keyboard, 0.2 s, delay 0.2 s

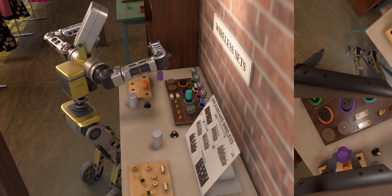R 7 1076 1791, 10 99 -1, -8 0 -100, 36. L -462 1024 2070, 0 100 0, 63 0 -78, 110. Base. Camera 1216, -4 58 82, 100 7 0

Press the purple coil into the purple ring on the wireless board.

R> d43 f1 s17 x9
